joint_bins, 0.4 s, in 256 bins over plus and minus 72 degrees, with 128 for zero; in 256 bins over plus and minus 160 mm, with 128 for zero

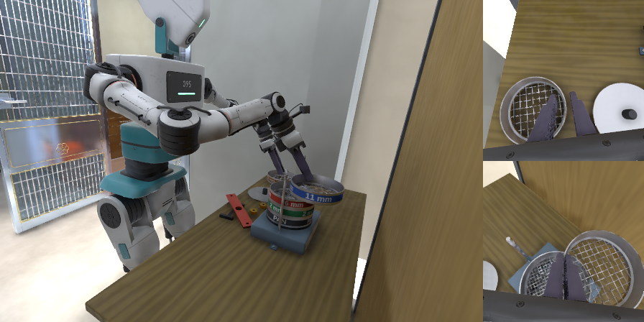R joints 74 16 -73 89 -128 76 41, 593 29 960, 49 26 -83, 47 -88 0, 4. L joints -2 71 -16 126 -138 66 48, 437 367 842, 50 4 -87, 6 -100 0, 26. Torso joints 372. Base. Camera 657 -741 1224, -34 89 -30, 92 38 7

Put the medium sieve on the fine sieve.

125 124 124 145 123 135 140 0 128 128 128 128 128 128 128 52 128 128 128 128
